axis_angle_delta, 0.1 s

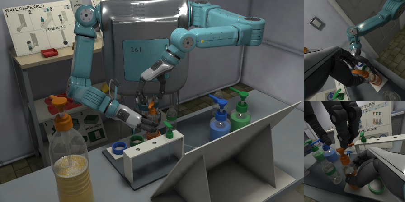R 471 0 83, -40 72 -57, 89 46 -5, 31, tips 15 22 124, 24 68 125, 7 68 125. L 466 7 187, 0 0 -100, -30 95 0, 41, tips 15 -19 124, 24 -75 125, 7 -75 125. Base. Camera 1445 -40 707, -88 4 -48, 6 100 -2

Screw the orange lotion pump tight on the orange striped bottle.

right position: 0.0 0.0 0.0; gripper: 1.6; thumb: 0.3 2.5 -0.7; index: -0.2 -1.4 -0.4; middle: -0.1 -1.0 -0.4
left position: 0.0 0.0 0.0; rotation: -0.43 0.12 0.90 0.1; gripper: 4.1; thumb: 0.0 0.1 0.0; index: 0.0 0.0 0.0; middle: 0.0 0.0 0.0
base: 0.0 0.0 0.0
